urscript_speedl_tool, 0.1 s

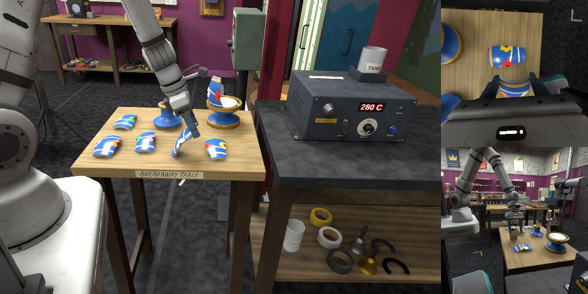R -62 371 717, 39 92 3, 14 -3 -99, 64. Camera 465, 2 52 86, 100 -4 0

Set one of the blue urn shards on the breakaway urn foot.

speedl(in_tool([-0.006, 0.006, -0.022, -0.09, -0.21, 0.00]), a=5)
rq_move(113)
